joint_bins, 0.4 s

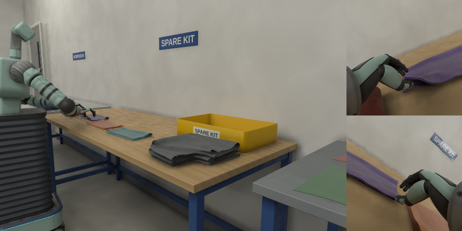R joints 44 36 -76 110 -7 -87 131, 485 -43 37, 59 22 -78, 80 -5 59, 21, tips 13 23 104, 18 56 105, 4 56 105. L joints 11 49 -35 119 -3 -51 107, 480 207 43, 50 -36 -79, -87 -26 -42, 24, tips 13 -21 104, 18 -58 105, 4 -57 105. Torso joints 252. Base. Camera -74 -1925 349, 56 81 -16, 82 -57 0

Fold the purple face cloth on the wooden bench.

139 153 137 159 174 135 111 66 128 128 128 128 128 128 128 128 128 151 169 119 150 191 118 104 75 128 128 128 128 128 128 128 128 128 128 128 128 128
